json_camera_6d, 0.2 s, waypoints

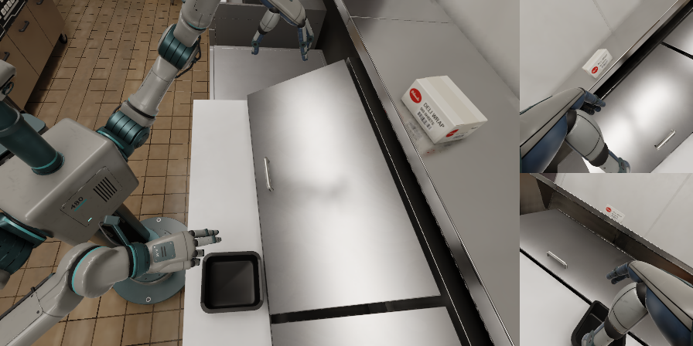R -158 168 606, 17 26 95, 95 -30 -9, 93, tips 15 -10 122, 24 103 119, 6 105 123, -9 32 79, -18 32 71. L 48 -275 570, -11 50 86, -99 -9 -7, 93, tips 15 10 122, 21 -103 119, 4 -105 123, -13 -106 119, -28 -102 98. Camera 1763, 11 -50 -86
{"right": {"position": [-0.158, 0.168, 0.606], "rotation": [-0.266, -0.916, 0.300, 0.948, -0.305, -0.088], "gripper": 0.093, "thumb": [0.015, -0.010, 0.122], "index": [0.024, 0.103, 0.119], "middle": [0.006, 0.105, 0.123], "ring": [-0.009, 0.032, 0.079], "little": [-0.018, 0.032, 0.071]}, "left": {"position": [0.048, -0.275, 0.570], "rotation": [-0.040, 0.860, -0.509, -0.993, -0.089, -0.073], "gripper": 0.093, "thumb": [0.015, 0.010, 0.122], "index": [0.021, -0.103, 0.119], "middle": [0.004, -0.105, 0.123], "ring": [-0.013, -0.106, 0.119], "little": [-0.028, -0.102, 0.098]}}

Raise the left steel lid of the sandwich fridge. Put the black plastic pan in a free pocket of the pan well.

{"right": {"position": [-0.157, 0.206, 0.608], "rotation": [-0.164, -0.898, 0.408, 0.973, -0.216, -0.085], "gripper": 0.093, "thumb": [0.015, -0.010, 0.122], "index": [0.024, 0.103, 0.119], "middle": [0.005, 0.105, 0.123], "ring": [-0.009, 0.032, 0.078], "little": [-0.018, 0.032, 0.071]}, "left": {"position": [0.048, -0.275, 0.570], "rotation": [-0.040, 0.860, -0.508, -0.993, -0.089, -0.073], "gripper": 0.093, "thumb": [0.015, 0.010, 0.122], "index": [0.021, -0.103, 0.119], "middle": [0.004, -0.105, 0.123], "ring": [-0.013, -0.106, 0.119], "little": [-0.028, -0.102, 0.098]}}
